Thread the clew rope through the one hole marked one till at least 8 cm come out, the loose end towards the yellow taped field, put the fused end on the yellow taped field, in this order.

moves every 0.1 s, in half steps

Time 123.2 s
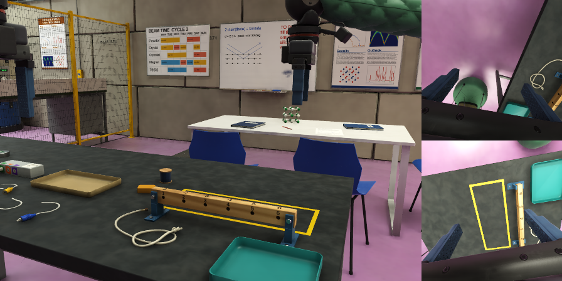C511 R552518447500600500466500406110e676483434 L426519366500600500534500594110e462483245

R502496497500500500493 L502496497
R494500498500498500500
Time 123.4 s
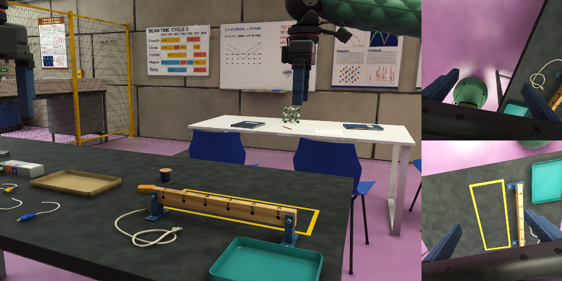C511 R551518447500600500466500406110e676483434 L426519366500600500534500594110e462483245

R478508498500492500485
R457518500500486500500
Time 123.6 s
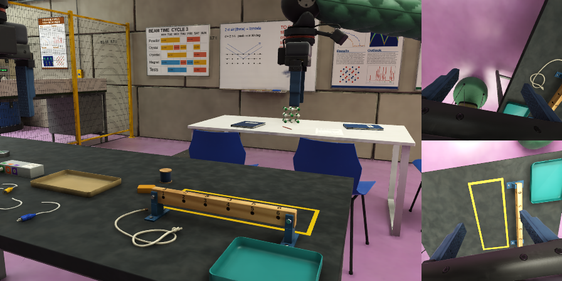C511 R548520447500600500469500405095e674483435 L426519366500600500534500594110e462483245

R438528502500480500500e433472514
R425534502500474500492e422432495 L501498496
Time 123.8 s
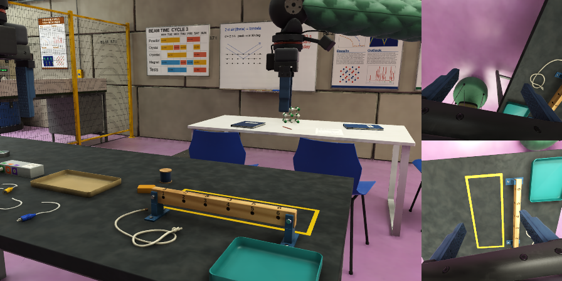C511 R541523448501600499477500403087e669481436 L426519367500600500534500594110e462483246

R414536499502470501500e408428494
R410536498502470501492e399446502
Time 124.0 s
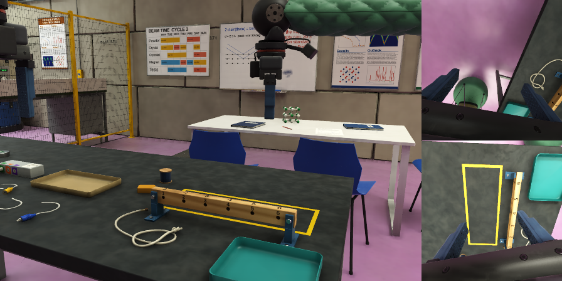C511 R532527448501600500487500401079e660473435 L426519366500600500534500594110e462483245

R408542501500470503500e393462507 L502496497
R405542504500468503493e387472511
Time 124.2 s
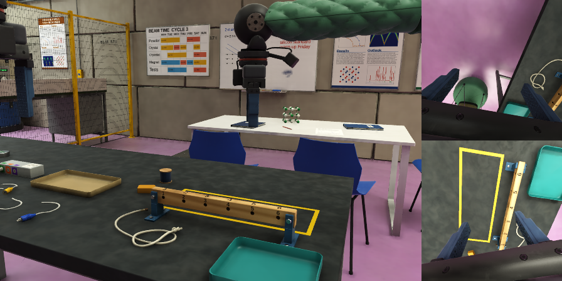C511 R522532449501600500498500400072e651468435 L426519366500600500534500594110e462483245

R404544503500468503500e383484513 L503498500
R402544502500468503492
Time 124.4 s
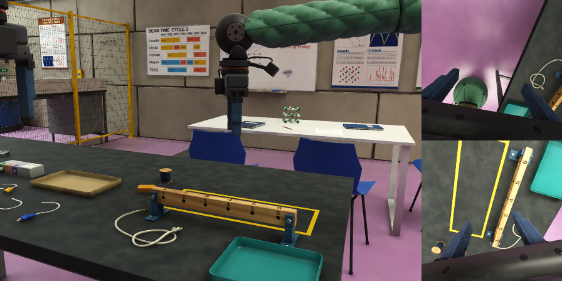C511 R512537449501600500510500400064e640466436 L426519367500600500534500594110e462482246

R400544501500466503500
R398544501502466501492
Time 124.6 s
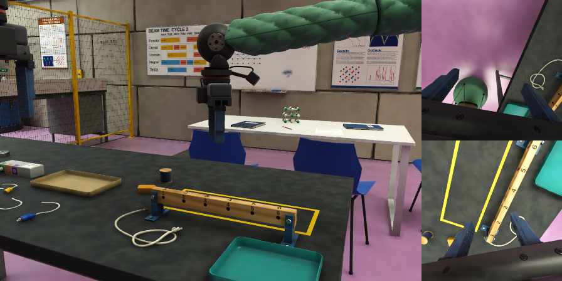C511 R501542450501600500522500402056e629466437 L426519366500600500534500594110e462482245

R398544501502466501500
R399544502500466503493
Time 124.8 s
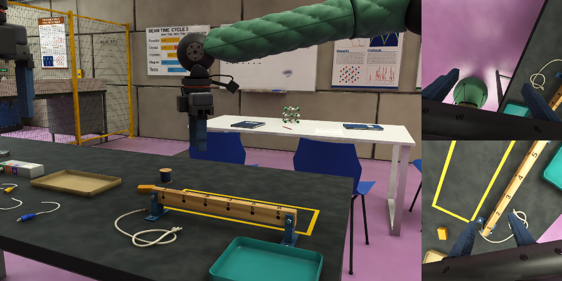C511 R490547450501600500534500406049e618466437 L426519366500600500534500594110e462482245

R401542504500466503500 L502496497
R402542502500468503492
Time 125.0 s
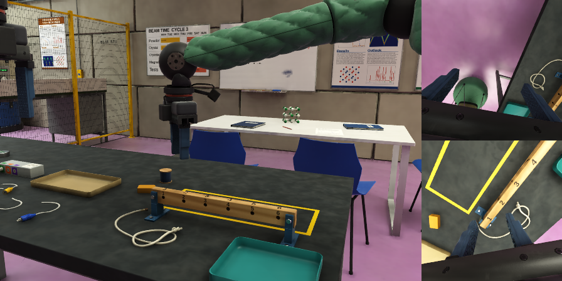C511 R480552451501600500545500411041e607467437 L426519366500600500534500594110e462482245

R400542501500468503500
R402544502502466501492e371532486
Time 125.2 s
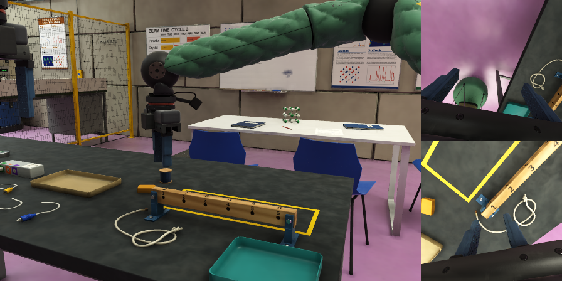C511 R470557452500600500555500416033e596469437 L426519366500600500534500594110e462482245

R406546503502466501500e377538485
R412550502502466501495e384546486
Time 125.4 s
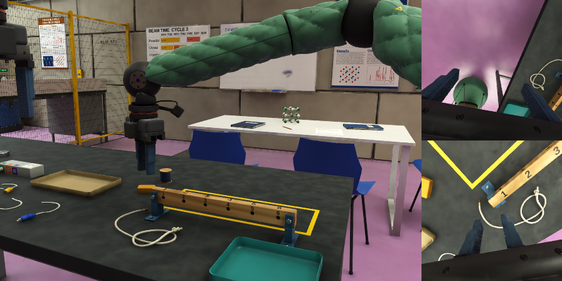C511 R460562452501600500565500424028e584472435 L426519366500600500534500594110e462482245

R436558501500468503500e408552494
R457564500500470503500
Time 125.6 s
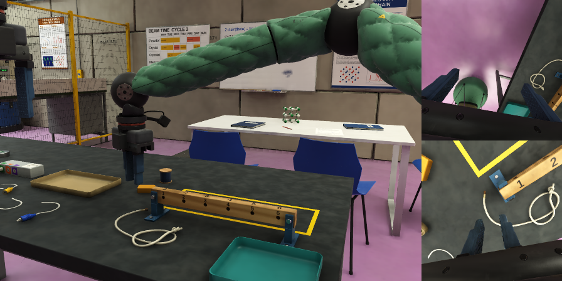C511 R453569452500600500573500432028e576476434 L426519366500600500534500594110e462482245

R473566499500474503500
R480566500502480501500
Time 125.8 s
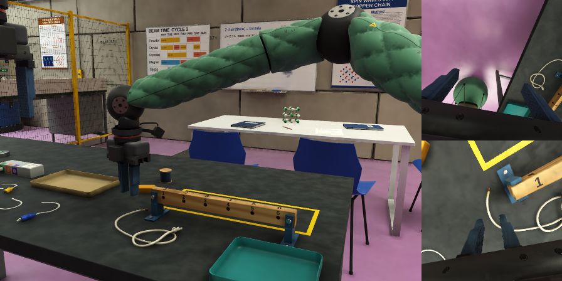C511 R451577453500600500579500438028e572480435 L426519366500600500534500594110e462482245

R486552499
R491530498500498500500
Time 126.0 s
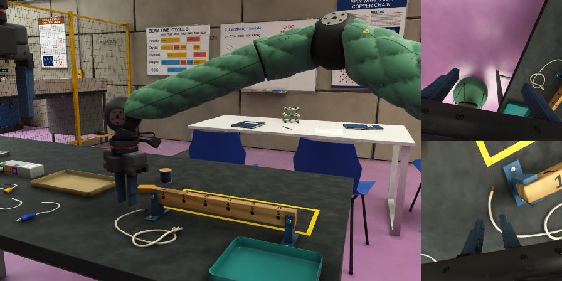C511 R449582453500600500580500440028e569483435 L426519366500600500534500594110e462482245

R497512498
hold
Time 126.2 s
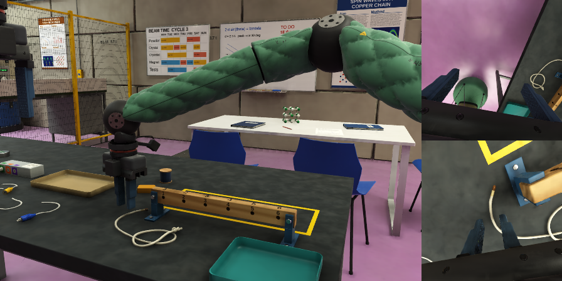C511 R449583453500600500580500440028e568484435 L426519366500600500534500594110e462482245

R502496497
hold
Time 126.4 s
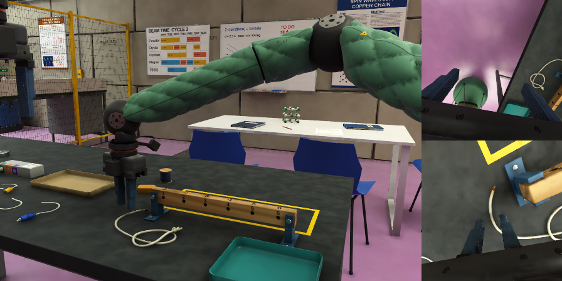C511 R449583453500600500580500440028e569484435 L426519366500600500534500594110e462482245

hold
hold
R502494497
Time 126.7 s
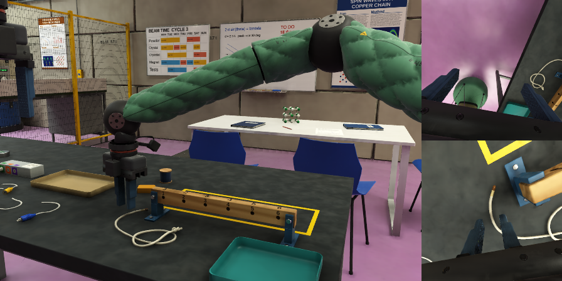C511 R449584453500600500580500440028e568484435 L426519366500600500534500594110e462482245

R504492495
hold
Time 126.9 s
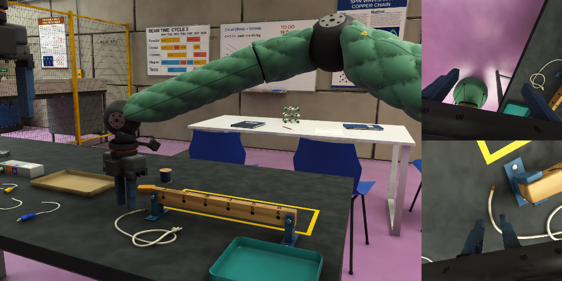C511 R449583452500600500580500440028e569484435 L426519366500600500534500594110e462482245

hold
R501494498
hold
R501496498500500500495
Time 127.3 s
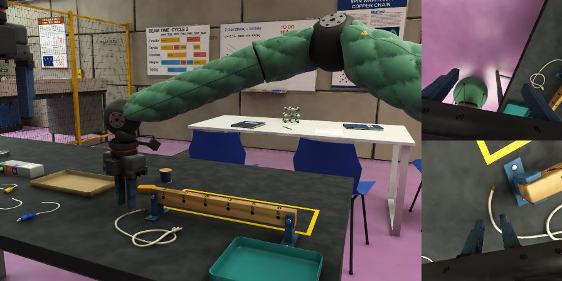C511 R449583453500600500580500440028e569484435 L426519366500600500534500594110e462482245

R500500497
R500506497502498501494
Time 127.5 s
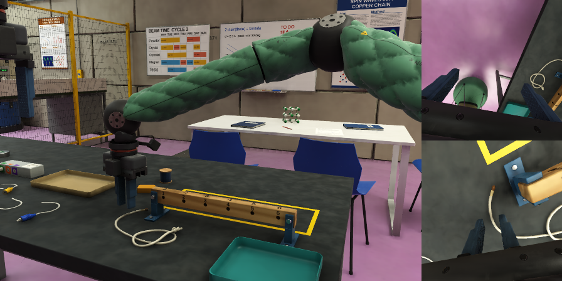C511 R449583453500600500580500440023e569484435 L426519366500600500534500594110e462482245

R501514496
R501520496
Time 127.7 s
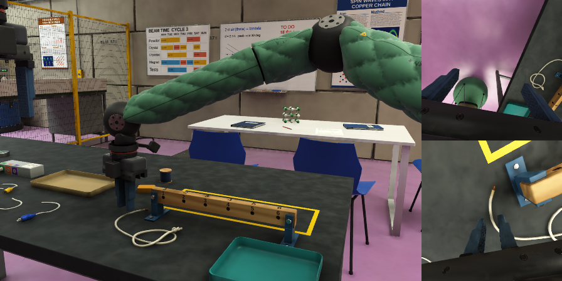C511 R449585452500600500581500441022e568485435 L426519366500600500534500594110e462482245

R500520497
R500516497
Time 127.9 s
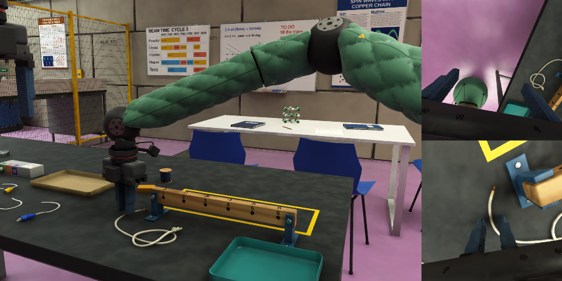C511 R448588452500600500581500441022e567486436 L426519366500600500534500594110e462482245

R501510498
R502504497
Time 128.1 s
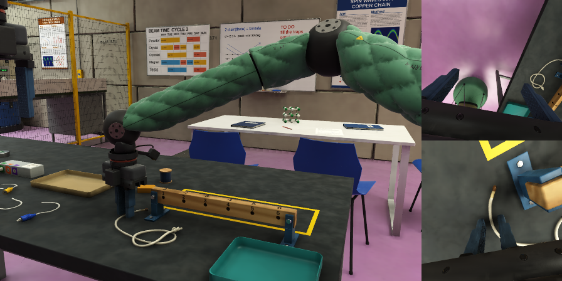C511 R448589452500600500581500441022e567487436 L426519366500600500534500594110e462482245

R502500497
R502498497500500500478
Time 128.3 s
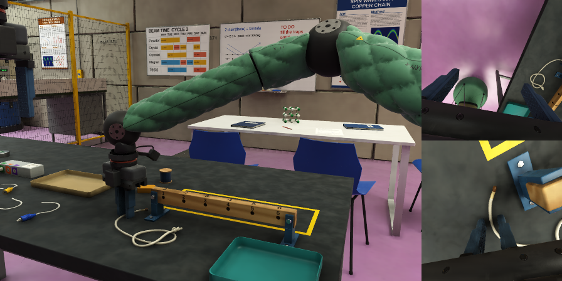C511 R448589452500600500581501441022e567487436 L426519366500600500534500594110e462482245

hold
hold
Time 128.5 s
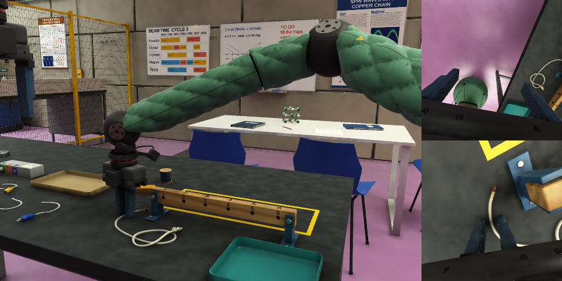C511 R449589452500600500581500441013e567487436 L426519366500600500534500594110e462482245

hold
hold
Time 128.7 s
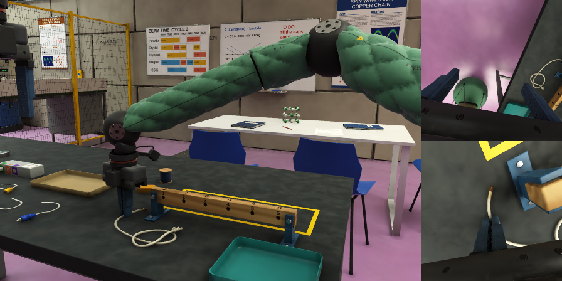C511 R449589452500600500581500441003e567487436 L426519366500600500534500594110e462482245

hold
R501492498501496498500
R500484497504490498500
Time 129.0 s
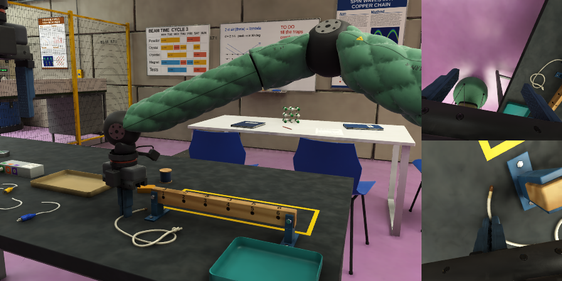C511 R449589452500600500581500442003e567487436 L426519366500600500534500594110e462482245

R495470486507482498500
R491460473508476496500
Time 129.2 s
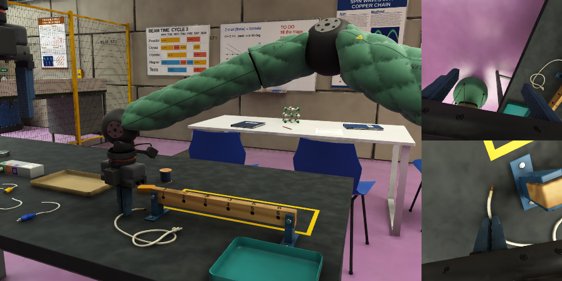C511 R448587452501600502585500447003e567486435 L426519366500600500534500594110e462482245

R486460453509472495500
R486466440511472493500
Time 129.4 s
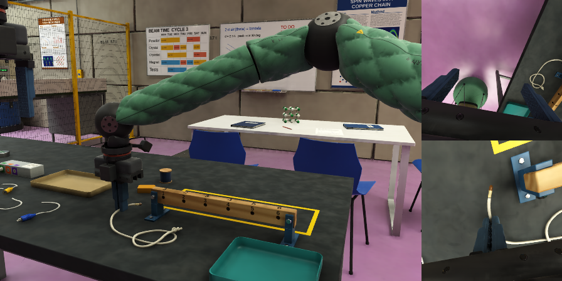C511 R447583448502600506589500455003e565483433 L426519366500600500534500594110e462482245

R503474441512470494500
R525478448511470496500e497476485
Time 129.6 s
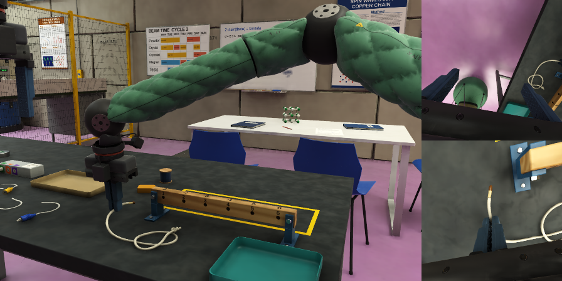C511 R446581441504599510594500465003e564480430 L426519366500600500534500594110e462482245

R555484459511470499500
R573484465511472499500
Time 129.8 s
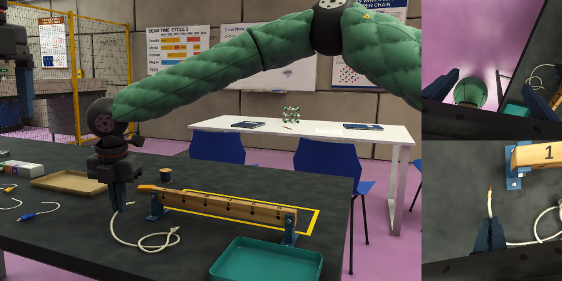C511 R451580437503599515597501476003e568475430 L426519366500600500534500594110e462482245

R579486470511472496500 L502496497
R573488471511474496500
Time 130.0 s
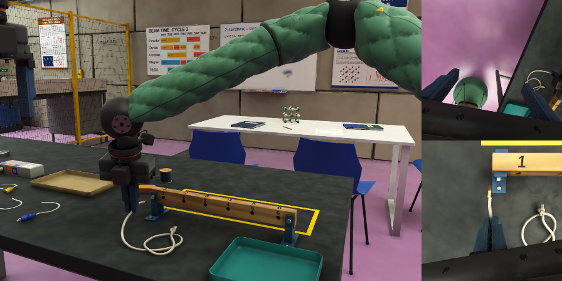C511 R459578434502598519599501486003e575472432 L426519366500600500534500594110e462482245

R554490476508480499500
R535492484506486499500
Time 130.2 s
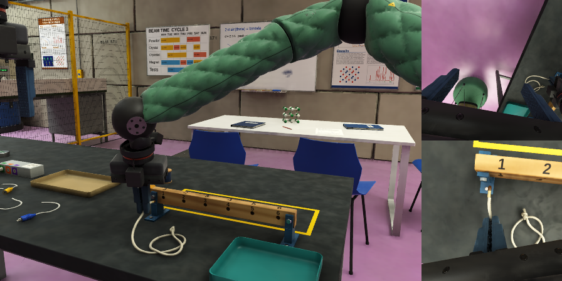C511 R465578432501597523600501493003e580470432 L426519366500600500534500594110e462482245

R517496491 L500498497
hold
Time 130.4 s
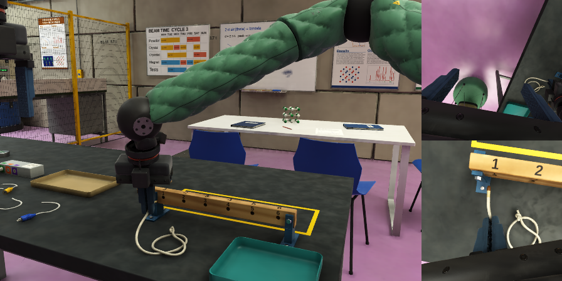C511 R467577431500597524600501497003e581469433 L426519366500600500534500594110e462482245

hold
hold
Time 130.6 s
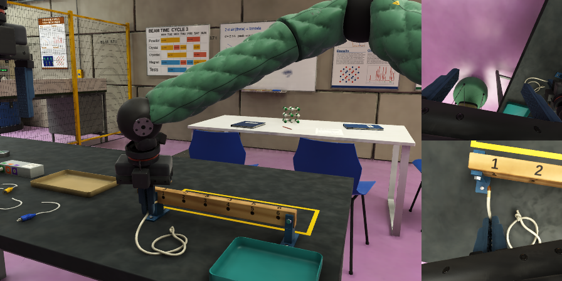C511 R467578431501597524600500496003e581470433 L426519366500600500534500594110e462482245

R506494499503504500500e483514502
R508492503506506499500e485518506
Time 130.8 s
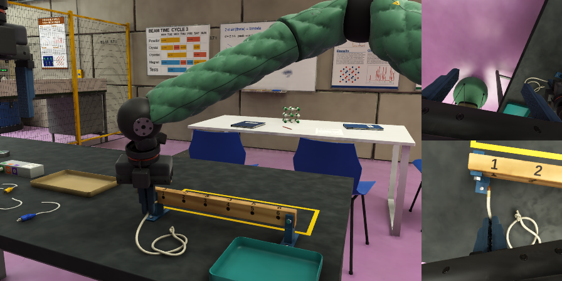C511 R467578431501597524600500495003e582470433 L426519366500600500534500594110e462482245

R508494506506508499500e487522507
R508494509506510499500e487522507
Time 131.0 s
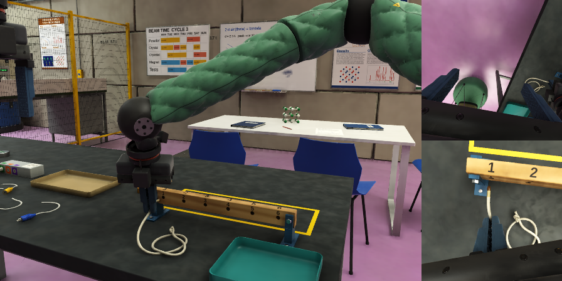C511 R468577432502597526600500493003e582471434 L426519366500600500534500594110e462482245

R510496510e488520506 L502498497
R508496509503502500500e489514504
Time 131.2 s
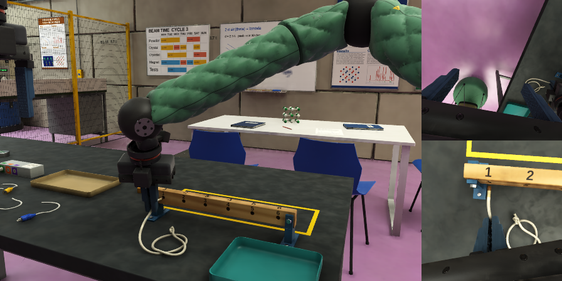C511 R469577433503596527599500490003e583472434 L426519366500600500534500594110e462482245

R508496509
R507496511
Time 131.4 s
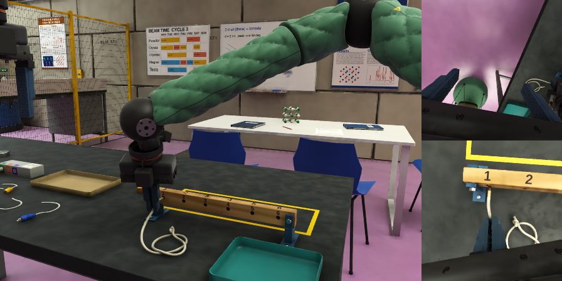C511 R469577434503596528599500490003e584472435 L426519366500600500534500594110e462482245

R507496513497502500500
R508496516496506502500
